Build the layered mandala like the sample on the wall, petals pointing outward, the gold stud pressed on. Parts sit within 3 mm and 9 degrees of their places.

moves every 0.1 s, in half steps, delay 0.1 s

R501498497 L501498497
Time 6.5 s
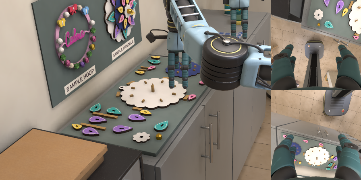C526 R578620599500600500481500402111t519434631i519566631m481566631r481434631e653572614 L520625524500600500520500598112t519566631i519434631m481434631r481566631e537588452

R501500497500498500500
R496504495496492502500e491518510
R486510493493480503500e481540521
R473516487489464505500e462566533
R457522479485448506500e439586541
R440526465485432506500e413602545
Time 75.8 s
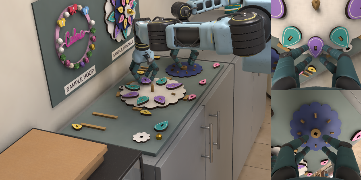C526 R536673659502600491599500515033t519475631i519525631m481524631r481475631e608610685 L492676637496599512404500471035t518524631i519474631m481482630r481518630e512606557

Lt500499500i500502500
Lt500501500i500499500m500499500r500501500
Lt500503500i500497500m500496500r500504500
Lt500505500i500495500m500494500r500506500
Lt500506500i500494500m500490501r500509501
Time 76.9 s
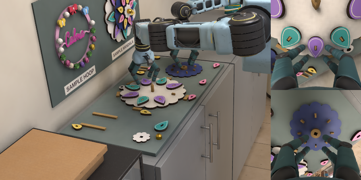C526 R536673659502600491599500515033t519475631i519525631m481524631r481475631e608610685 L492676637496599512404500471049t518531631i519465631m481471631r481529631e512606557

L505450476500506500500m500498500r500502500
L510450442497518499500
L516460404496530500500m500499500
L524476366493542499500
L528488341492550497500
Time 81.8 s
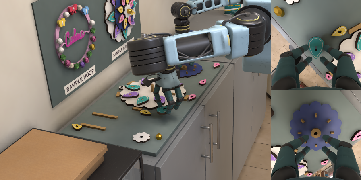C526 R536673659502600492599500515033t519475631i519525631m481524631r481475631e608610685 L514673572500600499466501594035t518525631i519475631m481482630r481518630e496596504

L547502643502620499500
L540504631502610499500
L530504598502584499500i500507498r500499500
L520504563502556499500
L511502530
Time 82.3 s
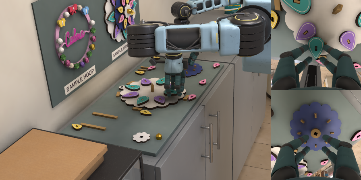C526 R536673659502600491599500515033t519475631i519525631m481524631r481475631e608610685 L521673596500600499536501593035t518525631i519475631m481482630r481518630e497598527

L503502512504512500500
hold
hold
hold
hold
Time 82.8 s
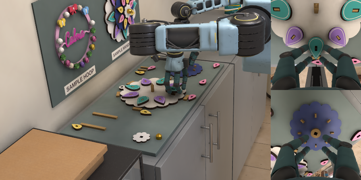C526 R536673659502600491599500515033t519475631i519525631m481524631r481475631e608610685 L523674601500600500547500588035t518526631i519475631m481482630r481518630e498599531

hold
hold
L500498496
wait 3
R499502498 L501502497500502500500
R499506498 L501504497
R499512498 L500508496
R501518497 L500512496
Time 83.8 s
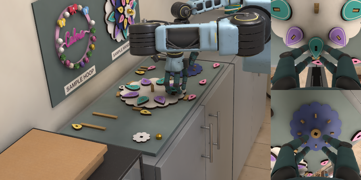C526 R536673659502600491599500515033t519475631i519525631m481524631r481475631e608611685 L522674600500600500548500588035t518526631i519475631m481482630r481518630e498599531

R501522497 L501516497
R501522497 L501516497
R501518497 L501514497
R501514497t500506500i500495500m500495500r500506500 L501510497t500497499i500505499r500501500
Rt500512500i500489500m500489500r500512500 L501506497t500499500i500501500
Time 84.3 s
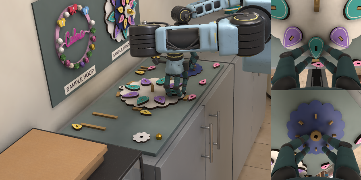C526 R536677659502600491599500515033t519475631i519525631m481524631r481475631e608612685 L522677600500600500548500588035t518526631i519475631m481482630r481518630e498600531

R501504497t500512500i500489500r500512500 Lt500501500i500499500m500499500
Rt500506500i500499500m500495501r500505500 Lt500503500i500497500m500496500r500503500
Rt500502498i500494497m500499499r500501498 Lt500505500i500495500m500494500r500505500
Rt500503498i500491497m500499499r500501498 Lt500505500i500495500m500491501r500509501
Ri500491497m500499498 Li500495500m500492501r500509501
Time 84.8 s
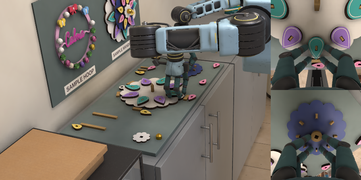C526 R535678659501600492599500515026t519481632i519523632m481515631r481485631e608612684 L523678600500600500548500588040t518529631i519473631m481480630r481520630e498601531

Rt500507499i500488498m500495499r500505499 Lt500501500m500493501
Rm500496499 Lt500498500i500501500
R501502497 L499494498i500501500
R501498497 L499488498r500502500
R501496497 L495476498499494498500
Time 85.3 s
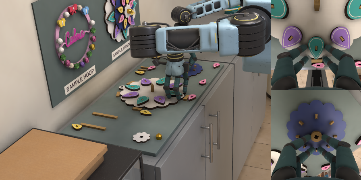C526 R536678659501600492599500515025t519481632i519522632m481511629r481490629e608612684 L522677600500600500548500588045t518530631i519469631m481471631r481529631e498600531

R501490497498500501500 L486468493499486498500t500494500i500505500m500504500r500496500
R501482497 L459468480501460497500e491482463
R501470497 L430474467502430495500i500505500e488486440
R500448494500498500500 L399482456506402493500t500498499r500498500e488492425
R495430489500492500500 L379490449507384491500t500495499i500508499m500507499r500493499e490498415
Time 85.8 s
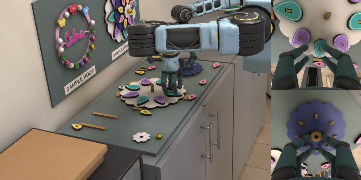C526 R536675659501600491599500515025t519481632i519522632m481511629r481490629e608610685 L515672597502600501524498597034t518524631i519474631m481474631r481526631e496598522

R487432473500480500500 L364496444510374492500t500498500i500503500m500502500r500498500
R476446458500468500500 L358498440510370494500t500495499i500507498m500506499r500494499
R466468440500456500500 L353498438511368495500t500502501i500498501m500499501r500501501
R461484432500448500500 L352498436510368498500i500498501
R456492427500444500500 L349496435511368500500i500497501
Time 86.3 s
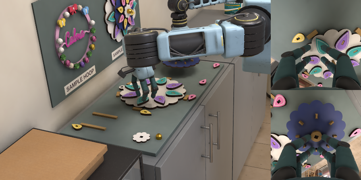C526 R531664652503600491594500533025t519481632i519522632m481511629r481490629e600609683 L487671586503599511440493579026t518521631i519479631m481478631r481522631e496598505

R456498425500442500500e421498472 L348496432510368504500t500502500
R456498425500442500500e418502465 L345498431511368506500m500499500r500501500
R454498426501442502500e421500462 L346498428510368509500
R454498426501442502500 L345498424508368510500
R452498427501440502500 L348498423506368510500
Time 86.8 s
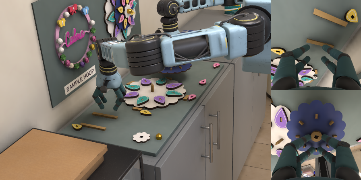C526 R522664637506600493573500568025t519481632i519522632m481511629r481490629e584610677 L455671572488598514401488498031t518524631i519477631m481476631r481523631e497599499

R452498427500440500500 L355500424505374513500
R453498429500442500500 L371502431504386514500
R453498429498442501500 L404502447502414510500
R453498429499442503500 L440502465501444508500
R455502434499444503500 L471502484
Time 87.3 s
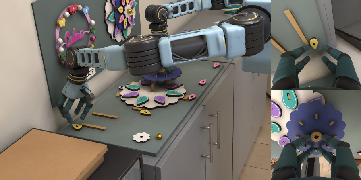C526 R512664622509600497539500592025t519481632i519522632m481511629r481490629e570609665 L428671558475597503432484428031t518524631i519477631m481476631r481524631e496601505

R459504439501450502500 L491500493500488504500
R470506454501462502500 L499498498499496503500
R481504471499476503500 L503498501
R490502487499488503500
hold
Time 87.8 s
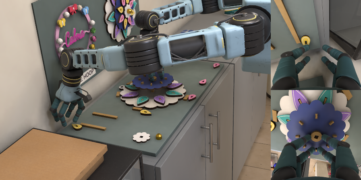C526 R505665612509600499511500599025t519481632i519522632m481511629r481490629e563609657 L425672556473596500439483422031t518524631i519477631m481476631r481524631e496601506

hold
hold
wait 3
R505498502 L503496503
L504496505
hold
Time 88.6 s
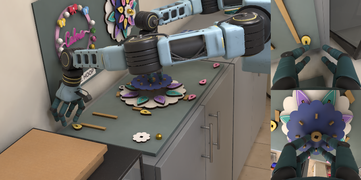C526 R504665612508600499510500599025t519481632i519522632m481511629r481490629e563609657 L426672557473596500439483423031t518524631i519477631m481476631r481524631e496601506

R503498503
hold
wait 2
R503502501 L504500498
R503504501502498499500
R502508499 L504504498
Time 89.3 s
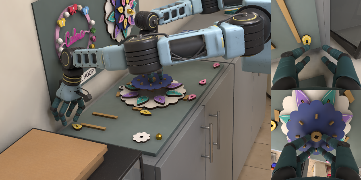C526 R504665612508600499510500599025t519481632i519522632m481511629r481490629e563609657 L426672557473596500439483423031t518524631i519477631m481476631r481524631e496601506

R504510498 L504506498
R504514498503500501500 L504508498
R504514498 L504508500
R504516498 L504508500
R502516499 L504508500
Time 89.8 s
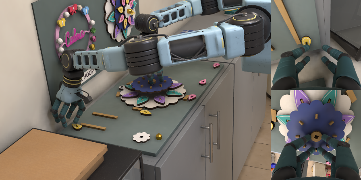C526 R504667612509600501510499600025t519481632i519522632m481511629r481490629e562610656 L426673557473596500439483423031t518524631i519477631m481476631r481524631e496602506

R503516501502498499500 L504508498
R503516501 L504508498
R503516501 L504508498
R503514501 L504508500
R503510501 L504506500
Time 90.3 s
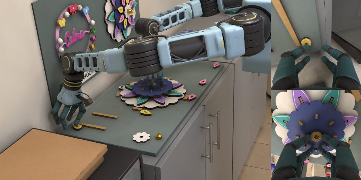C526 R504672612509600502509498600025t519481632i519522632m481511629r481490629e562611655 L426675556473596500439483423031t518524631i519477631m481476631r481524631e496603506

R503508501t500505498i500491497 L504504500
Rt500502499i500497499 Li500499500
Rt500499500i500501500m500501500r500499500
Rt500497500i500503500m500504500r500496500
Rt500495500i500505500m500506500r500494500
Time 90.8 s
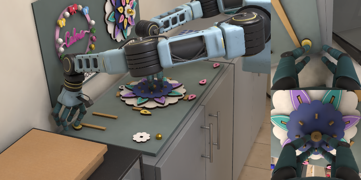C526 R504673612509600502509498600026t519480632i519523632m481511629r481490629e562612655 L426676556473596500439483423030t518524631i519478631m481476631r481524631e496603507

Rt500493499i500506499m500510501r500488501 Li500498501
Rt500496500i500502500m500510502r500489502
Rt500499500i500499500r500491502 Li500497501
Rt500501500i500497499m500505501 L502500499
R503494501r500497501 L501500493
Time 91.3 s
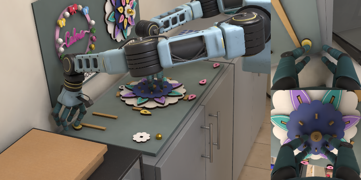C526 R504673612509600502509498600036t519474631i519527632m481522631r481478631e562612655 L426676556473596500439483423031t518524631i519478631m481476631r481524631e496603507

R503486501 L504500483
R502470504500506500500m500501500 L504500468i500497501e500490480
R502458510500516500500t500501500m500499500r500501500 L505500455e502494469
R501460528499540498500i500499500m500500501r500501500 L503500455i500498500e502492473
R500470548498566496500r500501500 L503500466e502500480
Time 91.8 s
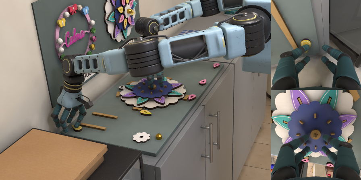C526 R504669612509600501512498599034t519475631i519525631m481524631r481476631e562611656 L426676553473596500439483423032t518524631i519476631m481476631r481524631e496602503

R498482568496594495500t500501500r500499500 L502498480
R496490584496612495500r500499500 L503492492
R494494594493622494500m500500499 L503478497
R494498598493624494500 L504468500i500501500
R493498603494626496500 L505468502501500497500
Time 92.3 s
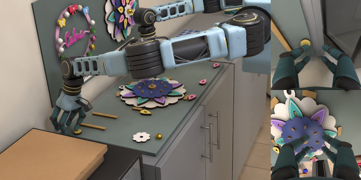C526 R503665627510599491574499567031t519476631i519524631m481524631r481476631e569611664 L426674548473596500439483423034t518524631i519474631m481476631r481524631e497600499

R492498605493626499500 L506474504502500495500i500502500
R491498608494628500500 L507484506501502493500
R490498610492628501500 L508492510503502492500
R491500612493626503500 L508496510503502492500
R492506614493626503500 L510498509504502490500
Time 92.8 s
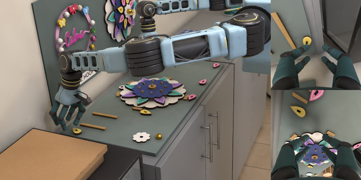C526 R501665646499598482600499493031t519476631i519524631m481524631r481476631e577611671 L427671549476597501438486423032t518524631i519476631m481476631r481524631e497599499

R495524611493620505500 L509498507502502490500
R497540601496608506500 L510498509504502490500
R498544577498582505500 L510498509503500492500
R500538552499554503500 L510500509505500491500
R502524525 L509500507503500492500
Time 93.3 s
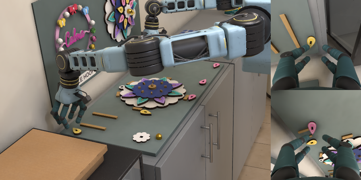C526 R498671669482597485562500421031t519476631i519524631m481524631r481476631e586614676 L429671551484599504436493423032t518524631i519476631m481476631r481524631e497600502

R502512510501512502500 L509502507505502491500
L509508507503502492500
L509514505503500492500
R504498498500500500500 L506514504501500493500
L503512503
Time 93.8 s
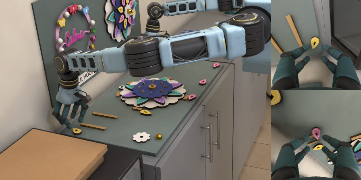C526 R498673671480597487555500416031t519476631i519524631m481524631r481476631e586615676 L430672553489599507436499423032t518524631i519476631m481476631r481524631e496602504

hold
R502498499 L504504500
hold
hold
hold
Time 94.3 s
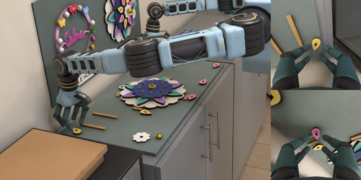C526 R498673671480597487555500416031t519476631i519524631m481524631r481476631e586615676 L430674553491599507436500423032t518524631i519476631m481476631r481524631e496602505

L502498499
hold
hold
R501500497
hold
hold
R502498499
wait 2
R504502500
R506508500
R506518500
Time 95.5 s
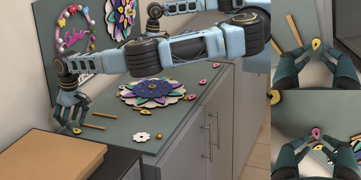C526 R498674671480597487555500416031t519476631i519524631m481524631r481476631e586615676 L430674553491599507436500423032t518524631i519476631m481476631r481524631e496602505

R506526500
R504526498
R502520499t500506500i500495500m500495500r500506500
R502512499t500502500i500499500m500499500r500503500
Rt500502499i500497499m500497499r500504499
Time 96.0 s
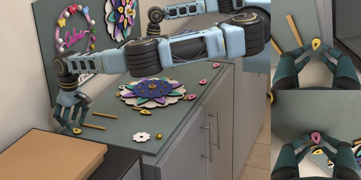C526 R498678671480597487555500416026t519480631i519522631m481522631r481479631e586617676 L430674553491599507436499423032t518524631i519476631m481476631r481524631e496602505

Rt500505500i500496500m500496500r500505500
Rr500505500
Rt500504500m500497501
R504500498500502500500t500500499i500502501m500497501r500505500
Rt500500499m500496500
